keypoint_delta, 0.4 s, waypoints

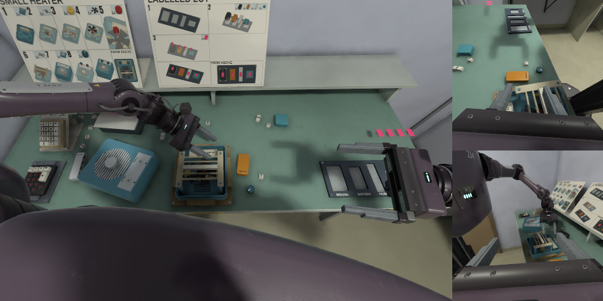R 222 340 141, -96 21 19, 19 -4 98, 110. L -55 543 329, 74 65 -19, -24 0 -97, 58. Base. Camera 701, 0 86 50, 100 0 0

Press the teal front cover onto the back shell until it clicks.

R496500500500500500500500500 L496500500500500500500500500 B484560500
